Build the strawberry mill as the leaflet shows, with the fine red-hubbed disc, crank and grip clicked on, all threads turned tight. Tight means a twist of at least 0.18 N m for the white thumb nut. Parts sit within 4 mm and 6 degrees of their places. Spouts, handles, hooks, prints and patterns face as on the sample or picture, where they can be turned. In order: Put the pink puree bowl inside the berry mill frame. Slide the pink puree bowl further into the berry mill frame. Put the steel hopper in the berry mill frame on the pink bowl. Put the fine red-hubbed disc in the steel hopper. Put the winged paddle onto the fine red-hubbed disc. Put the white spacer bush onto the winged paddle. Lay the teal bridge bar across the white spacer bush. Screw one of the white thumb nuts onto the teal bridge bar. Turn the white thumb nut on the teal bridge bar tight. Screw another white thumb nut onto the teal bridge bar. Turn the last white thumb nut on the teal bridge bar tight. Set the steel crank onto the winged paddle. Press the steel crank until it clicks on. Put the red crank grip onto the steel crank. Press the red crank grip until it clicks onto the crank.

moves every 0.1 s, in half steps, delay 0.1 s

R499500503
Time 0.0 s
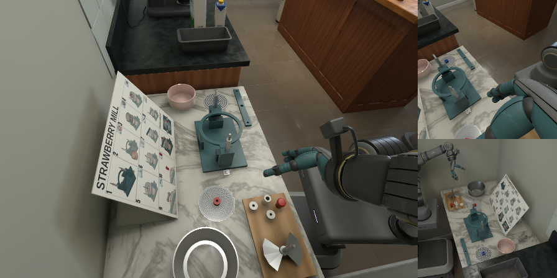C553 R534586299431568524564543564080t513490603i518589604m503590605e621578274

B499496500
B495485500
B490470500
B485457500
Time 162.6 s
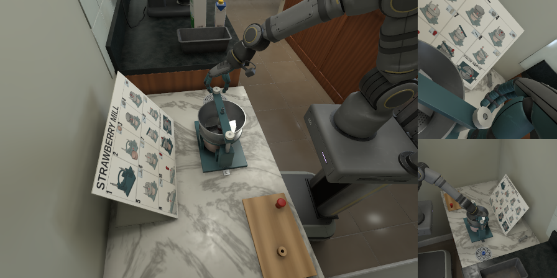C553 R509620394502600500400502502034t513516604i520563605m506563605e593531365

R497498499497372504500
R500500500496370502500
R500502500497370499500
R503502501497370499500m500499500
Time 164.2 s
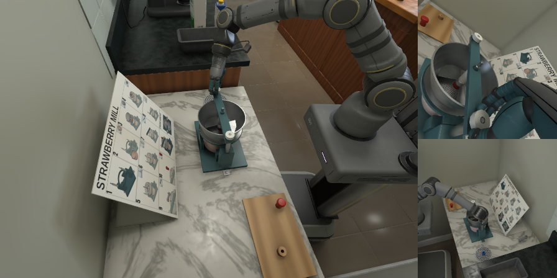C553 R509620394500600500443500418022t512519604i520552605m506554605e582542380

R501498502500628500500t502517495i499493497m499492496
R502498504500628500500t502518495i499491497m500491496
R502498504500626500500t502520494m500489496
R502500504502624499500t502520493i498490496m500488495
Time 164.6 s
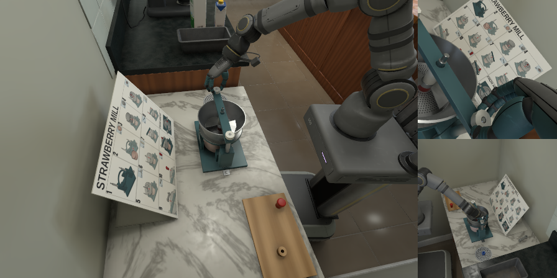C553 R508620394501600500405501468019t512521604i520552605m505554605e590534374

R504500503502618499500t503519494i498489496
R504502503502612499500e489506385
R504502503503608501500m499486494
R504500503503612501500
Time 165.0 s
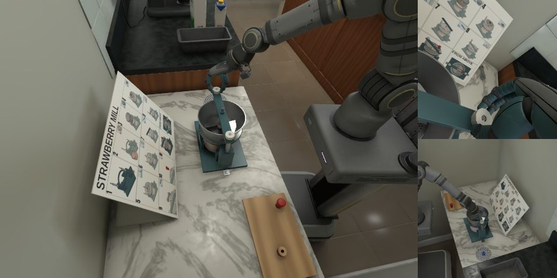C553 R509620395501600498406502535018t513523604i521553605m506555605e593531361

R503496501504618500500
R503494501504624500500
R502494499506624499500
R504496498505612497500
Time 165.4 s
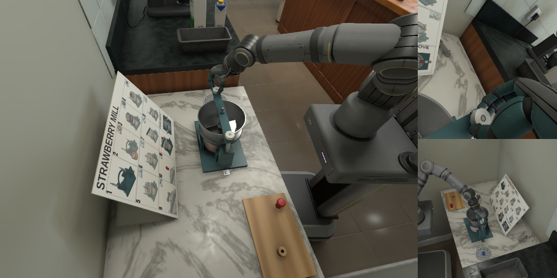C553 R508620395500600498449502586019t514522604i521553605m506554605e586545333

R504496498504590498500
R504498500504558498500
hold
R506498499
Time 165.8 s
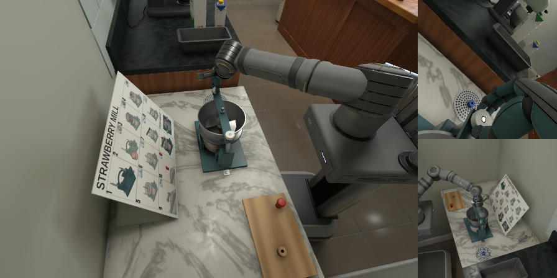C553 R508620395499600500495500600019t510522604i521552605m506555605e578562325

hold
hold
R506496499498542496500
R506496499498578496500e453554535
